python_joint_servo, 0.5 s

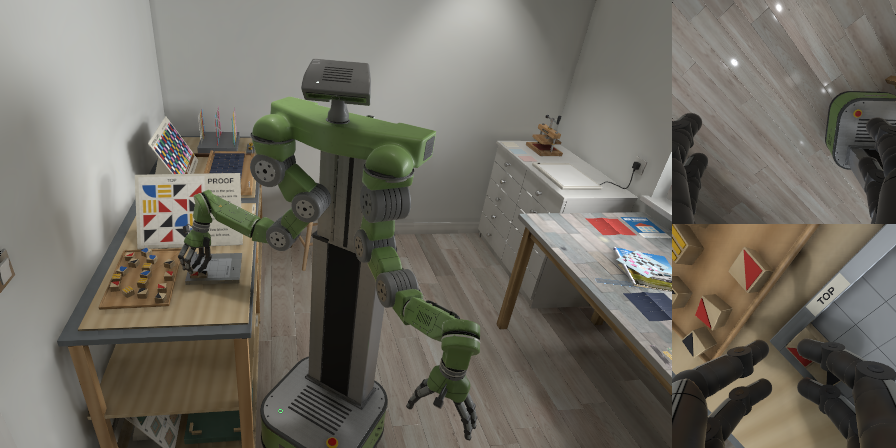R joints 78 -53 76 82 157 122 -110, 219 -468 74, 34 -3 -94, -93 11 -34, 22, tips 18 -19 147, 18 19 147, -18 19 147, -18 -19 147. L joints 52 -12 76 49 118 150 157, 346 533 140, 0 0 -100, 0 -100 0, 126, tips 18 74 147, 18 -74 147, -18 -74 147, -18 74 147. Torso joints 723. Base. Camera 1140 672 1094, -74 -44 -50, -53 84 5
right.servo_j([1.368, -0.920, 1.318, 1.435, 2.742, 2.128, -1.919])
right.gripper.move(0.022)
right.move_thumb(0.018, -0.019, 0.147)
right.move_index(0.018, 0.019, 0.147)
right.move_middle(-0.018, 0.019, 0.147)
right.move_ring(-0.018, -0.019, 0.147)
left.servo_j([0.899, -0.205, 1.331, 0.853, 2.064, 2.616, 2.736])
left.gripper.move(0.126)
left.move_thumb(0.018, 0.074, 0.147)
left.move_index(0.018, -0.074, 0.147)
left.move_middle(-0.018, -0.074, 0.147)
left.move_ring(-0.018, 0.074, 0.147)
torso.move(0.723)
base.move(0.000, 0.000, 0.000)

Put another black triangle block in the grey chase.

right.servo_j([0.939, -0.324, 1.261, 0.910, 2.404, 2.241, -1.571])
